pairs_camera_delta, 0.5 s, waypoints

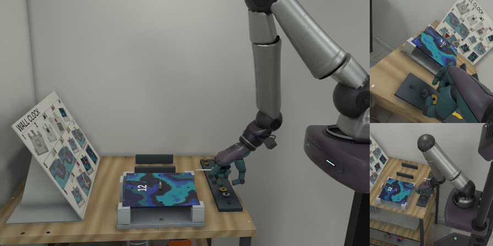R 125 190 1015, -4 96 28, -99 -1 -12, 17, tips 17 25 106, 17 70 107, 6 44 74, -10 40 66, -22 39 60. Base. Camera 1352, 4 -96 -28

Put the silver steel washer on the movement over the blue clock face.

position x=-3 y=+32 z=+7 grip=+1 thumb thumb_x=+0 thumb_y=+0 thumb_z=+0 index index_x=+0 index_y=+0 index_z=+0 middle middle_x=+0 middle_y=+0 middle_z=+0 ring ring_x=+0 ring_y=+0 ring_z=+0 little little_x=+1 little_y=+0 little_z=-1 | base forward=+0 left=+0 turn_left=+0.0
